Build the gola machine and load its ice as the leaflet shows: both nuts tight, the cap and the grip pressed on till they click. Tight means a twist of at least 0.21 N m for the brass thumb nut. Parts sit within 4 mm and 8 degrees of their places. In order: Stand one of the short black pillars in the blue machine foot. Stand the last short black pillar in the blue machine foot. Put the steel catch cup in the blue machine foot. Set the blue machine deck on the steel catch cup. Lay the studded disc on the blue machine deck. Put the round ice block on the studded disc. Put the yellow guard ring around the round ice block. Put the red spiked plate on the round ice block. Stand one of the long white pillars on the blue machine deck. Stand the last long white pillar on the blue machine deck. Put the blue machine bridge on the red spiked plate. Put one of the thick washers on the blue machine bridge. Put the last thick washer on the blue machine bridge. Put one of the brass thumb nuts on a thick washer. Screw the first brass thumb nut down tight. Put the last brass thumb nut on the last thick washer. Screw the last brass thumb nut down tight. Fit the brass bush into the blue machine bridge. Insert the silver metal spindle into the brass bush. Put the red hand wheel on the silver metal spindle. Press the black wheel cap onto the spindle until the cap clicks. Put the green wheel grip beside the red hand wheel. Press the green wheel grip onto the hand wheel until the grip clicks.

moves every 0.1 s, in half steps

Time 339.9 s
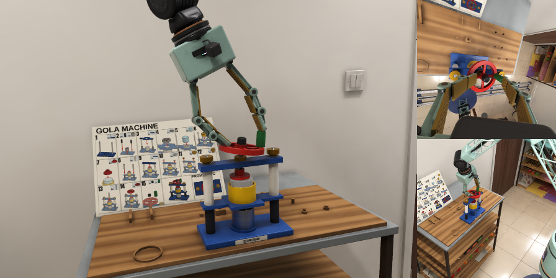C510 R515531431539592510589460522101e524377343

hold
hold
R494524499
R494526499
R494526499497500510490
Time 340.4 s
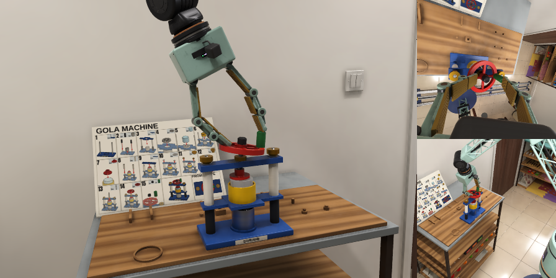C510 R516531431539591510589459522101e524378343

hold
hold
R491526495497500510497
hold
hold
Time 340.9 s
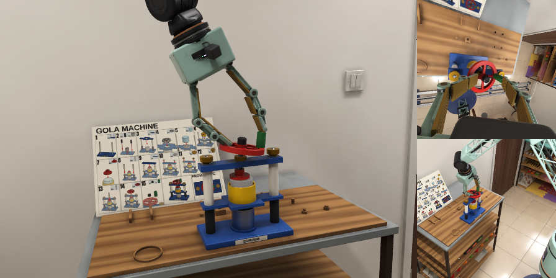C510 R516532431540591511589459522101e524378343

hold
R494504499495500509490
R496488500
R498488499
R501494498
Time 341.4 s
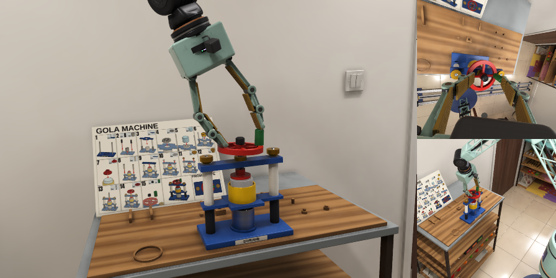C510 R515529431538592510589461522096e525376342

hold
R500500500
R496502500
R492504498
R495502497
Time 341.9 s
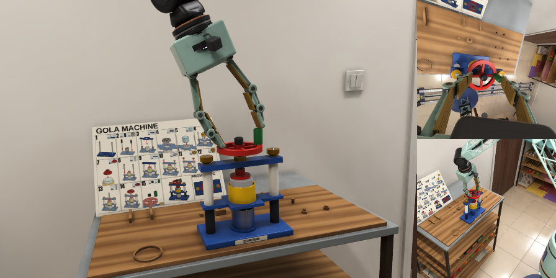C510 R515528431537593509590462522098e526376341

R495502497
R496500498
R498500499
R500500500499500502500
R500498500
